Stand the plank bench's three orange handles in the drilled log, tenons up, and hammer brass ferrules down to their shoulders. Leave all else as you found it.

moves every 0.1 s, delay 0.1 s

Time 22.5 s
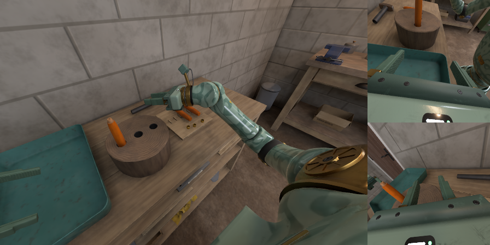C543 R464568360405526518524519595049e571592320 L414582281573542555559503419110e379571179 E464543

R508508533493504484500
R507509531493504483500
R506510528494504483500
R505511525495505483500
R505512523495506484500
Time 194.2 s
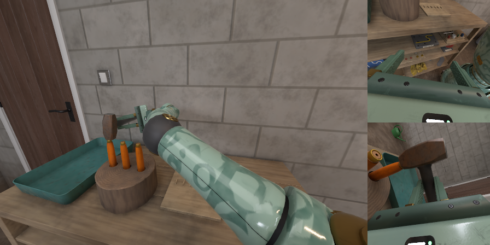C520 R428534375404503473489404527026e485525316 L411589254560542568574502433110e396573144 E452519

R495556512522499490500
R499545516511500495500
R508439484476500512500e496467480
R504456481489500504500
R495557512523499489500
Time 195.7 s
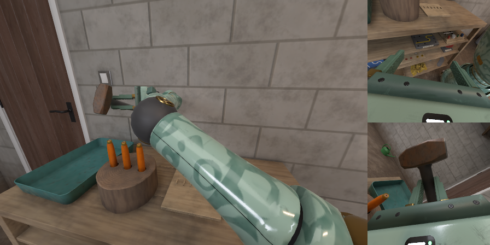C519 R427525373404501473490405529025e482521315 L410589255559542569574504433110e394573147 E452519

R493522509511500492500
R493521508513499493500
R495520507512499493500
R496518508511500493500
R497513505508500495500
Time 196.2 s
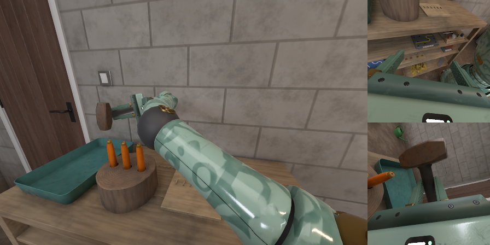C519 R424537377406521474477403507025e484526319 L411589255559542569574503433110e395573147 E452519

R499506502504500498500
hold
R501497499
hold
hold
R538464482481500508500e507466491
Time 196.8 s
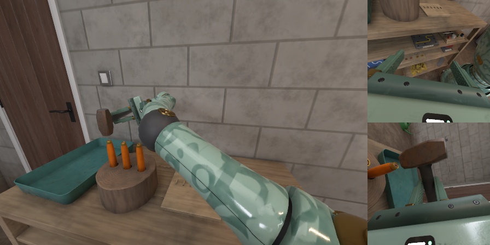C519 R423539378406524476474403503025e484527320 L411589255559542569574503433110e395573147 E452519

R571439469465500514500e521436483
R551497489487499505500
R505590526522499489500
R491551518510500494500
R509434477476500511500e508461481
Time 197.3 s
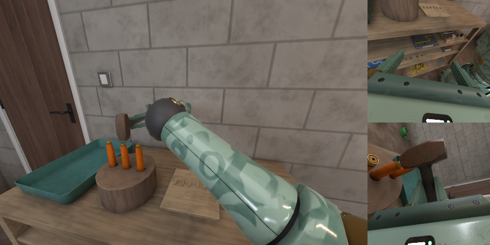C520 R439546377405518473477404515026e488523320 L411590255560542568575503433110e396573145 E452519

R512451479491500505500e506472490
R498555513522499491500e493541516
R498542514510500495500e493529513
R506441484475500510500e508464483
R506456483488500506500e504477490
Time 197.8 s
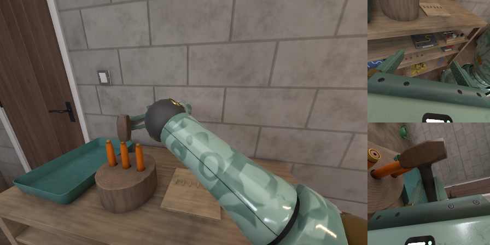C520 R442534373405510472482405527026e490514315 L411590254560542568574502433110e396573144 E452519

R496556513523499491500e492543517
R499542513512500495500e492531512
R508439484475500511500e510462485
R505456484489499504500
R495557513522499490500
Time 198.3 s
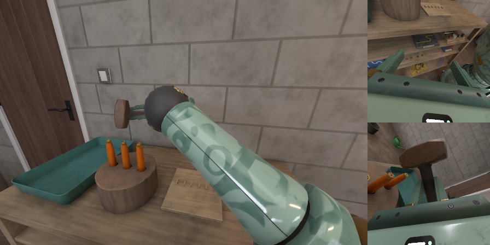C519 R442531373405510471482405525026e490514317 L411589255560542569574504433110e396573147 E452519

R498543514511500495500e493530513
R509437482475500511500e510460484
R516398464471500513500e514442475
R514440473486499507500
R508488493
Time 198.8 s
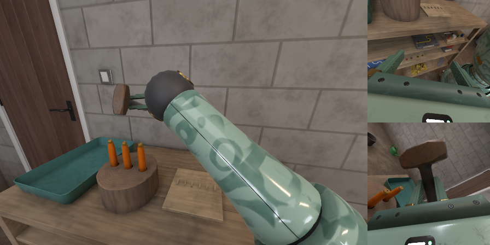C519 R444519369404502471487408536025e490508316 L411589255559542569574504433110e394573148 E452519

R498503506498500501500
hold
hold
hold
hold
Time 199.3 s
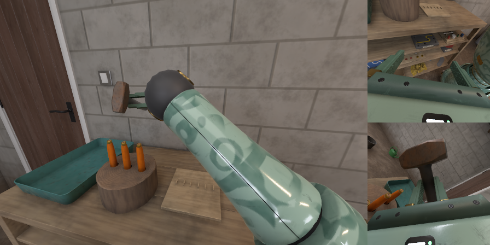C519 R444520369404502471487408536025e490508315 L410589255559542569574504433110e394573147 E452519

hold
hold
R502496498
R504498499500499500500
R506501502503498499500e510495506
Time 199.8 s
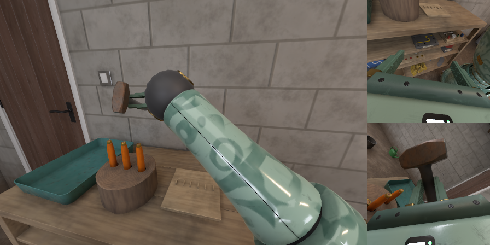C519 R444521369405503470486408536025e491508315 L411589255559542569574503433110e395573147 E452519

R510503504507496496500e517492510
R514504506510495494500e522491513
R517507507512494493500e524492514
R518508507512494492500e520496513
R518510507512493491500e518499511
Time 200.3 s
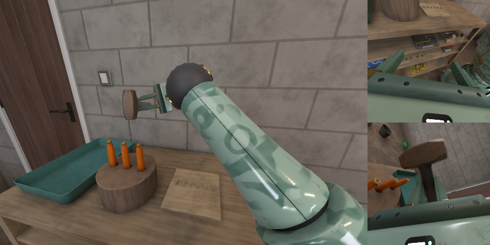C519 R451525373410522463472405513025e501505322 L410589255559542569574503433110e394573147 E452519

R518511506511493490500
R518513506511493490500
R519514506511494490500
R519516505510494490500
R519518505510493489500
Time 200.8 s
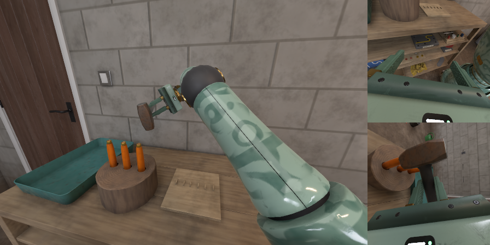C519 R461535377422548461453413485025e507506327 L411589255559542569574503433110e394573147 E452519

R518519505510492489500
R519520505509493488500
R519520505509493488500
R519521505509492488500
R519522506509492488500
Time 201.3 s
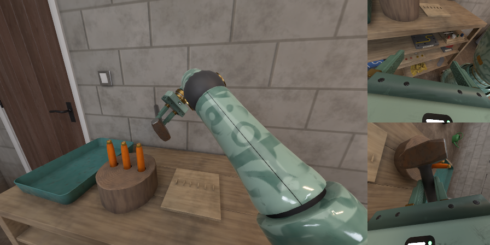C519 R470547381441572464440431460025e508509329 L411589255559542569574503433110e394573147 E452519

R520523507508492487500
R520523507508492487500
R520522507508492487500
R520522507508491487500
R520522508507491487500
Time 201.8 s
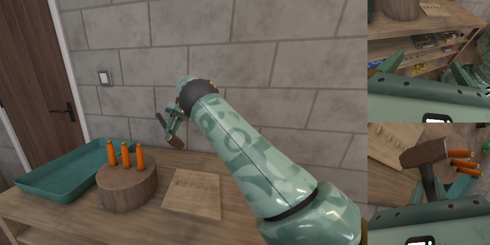C519 R480562386465589471434455439025e504513330 L411589255559542569574503433110e394573147 E452519

R521523510507491486500
R520522510507490486500
R520521511507490486500
R520521512507490487500
R520521513507490487500
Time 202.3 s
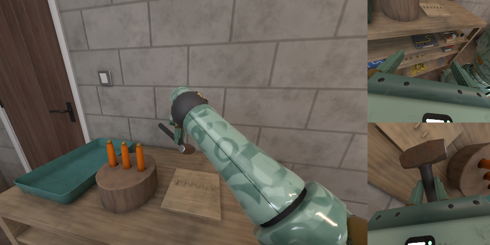C519 R491577394495599484441484421025e499521331 L411589255559542569574503433110e394573147 E452519

R520521514507489486500
R519520515507489486500
R519519516506489486500
R519518517506489486500e496518502
R520518519506488486500e496518502
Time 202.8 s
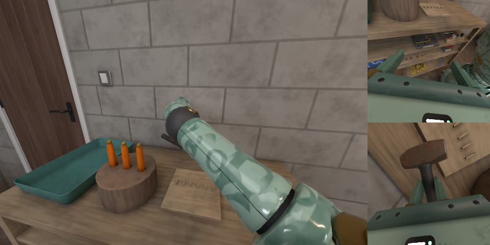C519 R500589403518598497456506411026e496530332 L411589255559542569574504433110e394573146 E452519

R519518520506488487500e498520503 Le501498500
R518516521506488487500e501521503
R518515519506488488500e502520503
R515518516504491490500e501521503
R508516511503494493500e501516502
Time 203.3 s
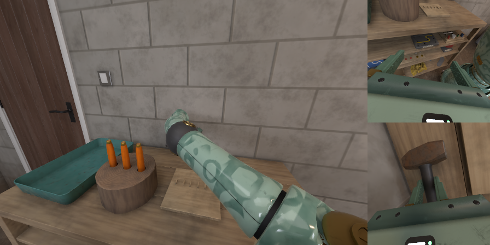C519 R508601414535593514478522405026e496541335 L411589255559542569574503433110e394573146 E452519

R505515504e501512499
R503510500501499497500e501508498
R503509499e500508499
R501506499e500505498
R501506500e500503498
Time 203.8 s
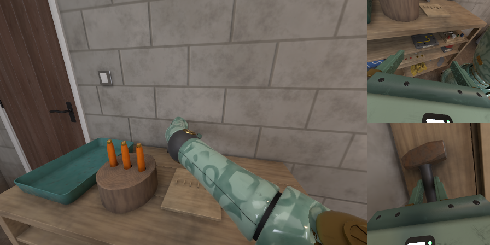C519 R509608415540590516483525405026e496546336 L411589255560542569574503433110e395573147 E452519

R501503499500501502500e501501499
Re500500499
hold
hold
hold
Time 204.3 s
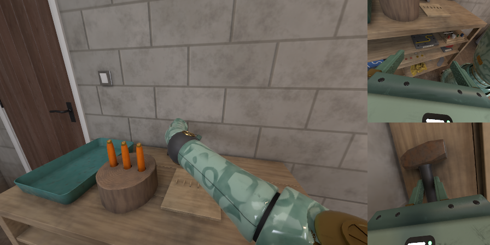C519 R509609415539590516483525405025e496547336 L411589255559542569574503433110e394573147 E452519

R502503500501501501510
R502503500501501501503
R501500499501501501510
R498492498
R496484497
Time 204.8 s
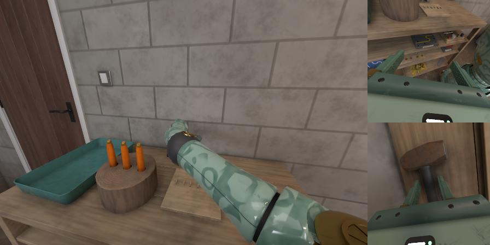C519 R509609415539590517482526405040e495547335 L411589255559542569574503433110e394573147 E452519

R495475493e493480493
R496468488
R499460482
R503459477500500500525
R505459474
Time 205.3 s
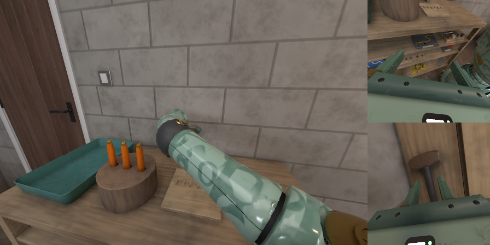C519 R508591408539590518482526405052e488533327 L411589255560542569574503433110e394573147 E452519

R506461475499500500519
R505471481e495476483
R503482488
R502491494
hold
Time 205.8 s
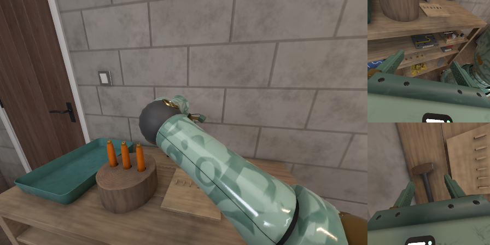C519 R510578400539591517482526405071e485522319 L411589255559542569574503433110e394573147 E452519

R501499500500501500500
R501500500
hold
hold
hold
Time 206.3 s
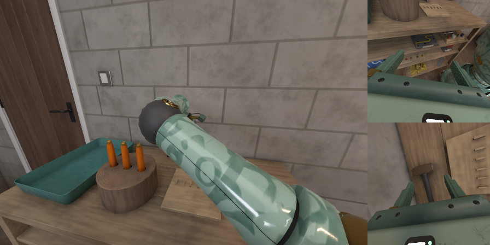C519 R510578400539591517482526405071e485522319 L411589255559542569574504433110e394573147 E452519

hold
hold
hold
hold
hold
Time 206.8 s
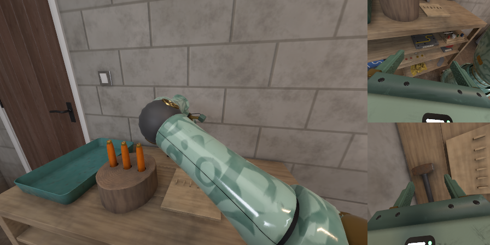C519 R510578400539591517482526405071e485522319 L411589255559542569574504433110e394573147 E452519

done
